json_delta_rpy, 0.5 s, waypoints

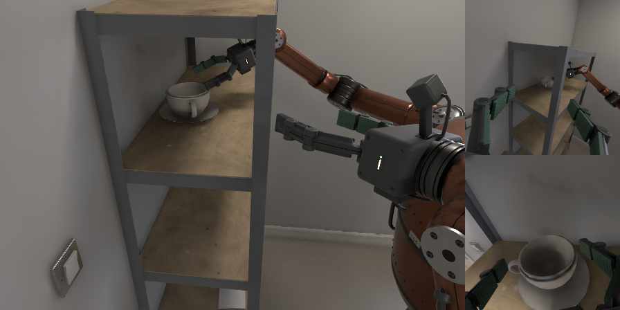R 780 -358 1346, 84 38 -38, 42 -91 2, 138. L 480 236 1494, 59 -80 -12, -81 -57 -15, 108. Camera 546 718 1718, 10 -85 -51, -99 -12 0

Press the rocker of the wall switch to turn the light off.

{"right": {"position": {"x": -105.8, "y": -26.3, "z": 15.7}, "rotation": {"roll": 0.0, "pitch": 0.2, "yaw": 0.2}}, "left": {"position": {"x": 110.3, "y": 6.5, "z": -96.1}, "rotation": {"roll": 3.3, "pitch": 7.9, "yaw": 14.8}, "grip": 0.47}}
